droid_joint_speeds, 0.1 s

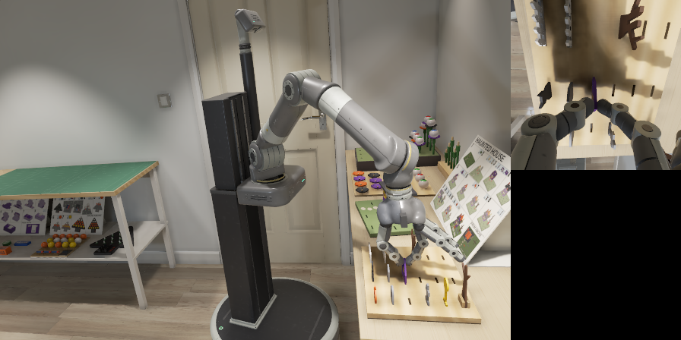R joints 36 41 1 78 -16 69 -70, 604 -375 84, 7 2 -100, 97 23 7, 0, tips 0 -13 176, 30 125 157, 0 10 178, -30 124 157. Torso joints 659. Base. Camera 685 -1289 649, -45 84 -31, 89 43 -12

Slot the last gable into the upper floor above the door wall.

[-0.01, -0.10, -0.01, -0.02, -0.05, 0.14, -0.03, 1.00, 0.000, 0.025, -0.014, 0.000, -0.020, 0.017, 0.000, -0.039, -0.024, 0.000, -0.014, 0.009, 0.000, 0.000, 0.000, 0.00]
